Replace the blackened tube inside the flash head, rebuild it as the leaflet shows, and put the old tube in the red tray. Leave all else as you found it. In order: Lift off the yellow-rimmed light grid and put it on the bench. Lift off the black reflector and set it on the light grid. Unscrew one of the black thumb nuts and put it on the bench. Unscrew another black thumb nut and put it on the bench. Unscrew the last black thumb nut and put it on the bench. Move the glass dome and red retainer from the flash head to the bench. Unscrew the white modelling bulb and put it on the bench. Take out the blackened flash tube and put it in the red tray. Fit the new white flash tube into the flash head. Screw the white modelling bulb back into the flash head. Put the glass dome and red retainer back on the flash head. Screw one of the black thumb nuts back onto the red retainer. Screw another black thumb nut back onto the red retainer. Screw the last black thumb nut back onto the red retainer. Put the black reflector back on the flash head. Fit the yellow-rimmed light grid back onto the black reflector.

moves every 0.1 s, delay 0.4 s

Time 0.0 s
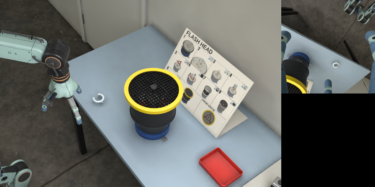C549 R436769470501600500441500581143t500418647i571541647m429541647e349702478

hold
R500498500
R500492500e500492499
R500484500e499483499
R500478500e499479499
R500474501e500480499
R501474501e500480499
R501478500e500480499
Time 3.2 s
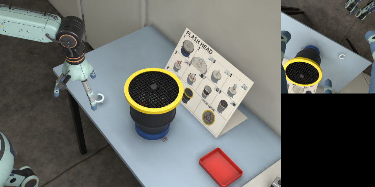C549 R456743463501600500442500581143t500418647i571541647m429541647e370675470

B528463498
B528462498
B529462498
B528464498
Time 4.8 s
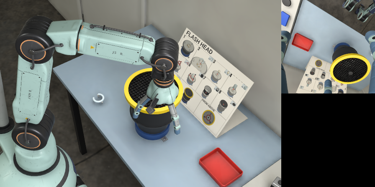C549 R519743440501600500443500582143t500418647i571541647m429541647e433675450

hold
hold
R502500508500502500500t500503500i497498500m503498500
R504500517500503500500t500512500i490494500m510494500
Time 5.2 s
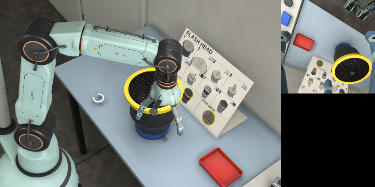C549 R520743440501600500443500582143t500418647i571541647m429541647e434675449

R505503524500504500500i490494500m510494500
R505507528500506500500t500510500i491495500m509495500
R505509531500506500500t500507499i491495499m509495499
R504509530500506500500t500506500i491495500m509495500
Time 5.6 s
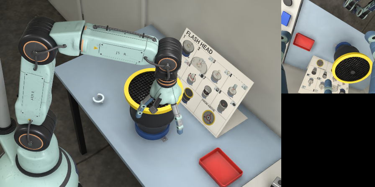C549 R521743443501600500445500584139t500422647i567538647m433538647e434676449

R503510531500506500500t500505500i490495500m509495500
R502510530501506500500t500506500i490494500m510494500
R501511530501506500500t500507500i490494500m510494500
R500511530501506500500t500508500i490494500m510494500
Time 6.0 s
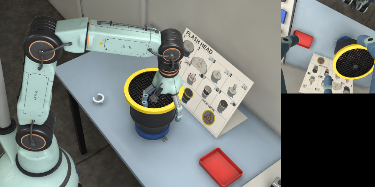C549 R523746456500600500453501588112t500435647i555531647m445531647e436676451

R499511531500506500500t500508500i490494500m510494500
R498511531500506500500t500508500i490494500m510494500
R497511530501505500500t500508500i490494500m511494500
R496511530501506500500t500508500i489494500m511494500
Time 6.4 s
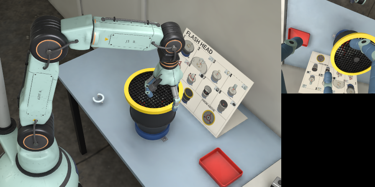C549 R523751470500600500462500592090t500442647i543525647m456525647e439677453

R496511529500506499500t500512500i489494500m511494500
R495511530500506500500t500512500i495497500m505497500
R493511530501506500500t500512500i495497500m505497500
R493511529501506500500t500512500
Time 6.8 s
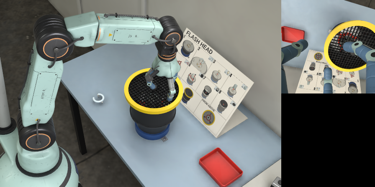C549 R522756483500600500470500595065t500452647i532518647m468518647e441678456

R492512528500506500500t500504499i493496498m507496498
R492512527500505500500t500515495i479488490m521488490
R491514528501505500500t500504499i495497498m505497498
R490514526501506500500t500515495i486492493m514492493
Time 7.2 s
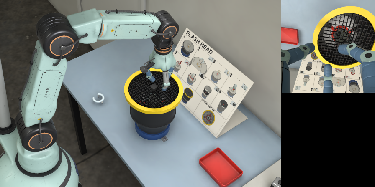C549 R519761496500600500479500598045t500467647i525514647m475514647e443679459

R492515521501505500500t500497503i511507505m489507505
R495514513501504500500
R498508506
R499502502t500497501i506503502m494503502
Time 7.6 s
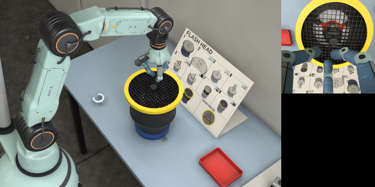C549 R515767508500600500488500599020t500477644i513507642m487507642e445681463

R499500500500500500500
hold
R500501500
R501508496
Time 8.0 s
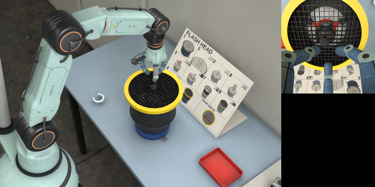C549 R514770512500600500491500600036t500473647i522513646m478513646e446682465

R501517493
R500524493
R500528495t500505500i496498500m504498500
R500525497
R500519498t500505500i496497500m504497500
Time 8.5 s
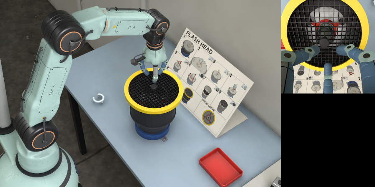C549 R514773510500600500491500600038t500473647i523513647m477513647e446682465

R500510499t500505500i496497500m504497500
Rt500505500i496497500m504497500
Rt500505500i495498500m505498500
Rt500501500i495498500m501500500
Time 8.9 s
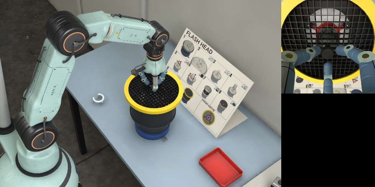C549 R514784509500600500491500600031t500477647i520512647m480512647e449683466

Rt500507497i492495496m509495496
Rt500521489i475486483m526485483
Rt500527483i468482474m533481474
Rt500526484i469482476m532482475
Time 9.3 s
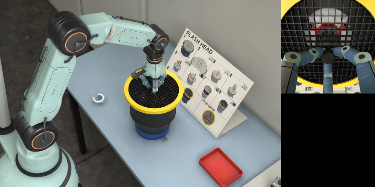C549 R514785508500600500491500600022t500482647i516509647m483510647e449683467

R500498500m531482476
Ri470482477
R500497500
R500496500
R500494500
R500491500t500526484i468481474m533481474
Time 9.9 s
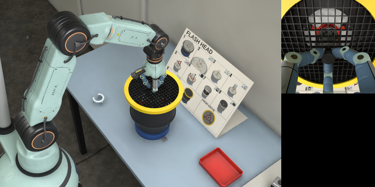C549 R514785509500600500491500600019t500484646i515509646m484509646e449683466

R500487500t500529481i465479469m536479469
R500485500i466480470m536479470
R499482502t500524486i470482477m531482477
R494482510t500527483i467480472m534480472
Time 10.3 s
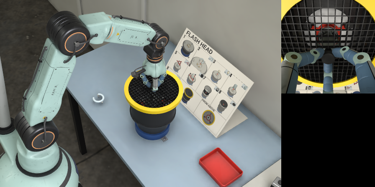C549 R514783509500600500491500600019t500484646i515509646m484509646e448683466

R486486519t500530480i464478467m538478467
R478491531t500533477i461477462m540477462
R472494541
R470498545
